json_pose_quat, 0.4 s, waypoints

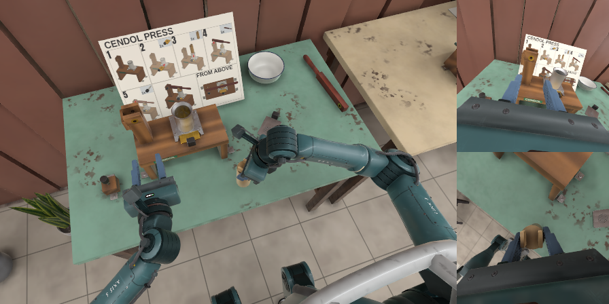R 469 -19 144, 22 27 -94, 76 -65 -1, 42. L 518 215 252, 98 -2 -20, -2 -100 0, 44. Base. Camera 199 117 848, 43 -14 -89, -32 -95 0
{"right": {"position": [0.469, -0.019, 0.144], "rotation": [0.076, -0.894, -0.413, -0.156], "gripper": 0.042}, "left": {"position": [0.518, 0.215, 0.252], "rotation": [0.007, 0.775, -0.008, 0.632], "gripper": 0.044}, "base": [0.000, 0.000, 0.000]}

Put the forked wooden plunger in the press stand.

{"right": {"position": [0.413, -0.020, 0.192], "rotation": [0.088, -0.857, -0.485, -0.150], "gripper": 0.032}, "left": {"position": [0.518, 0.215, 0.251]}}
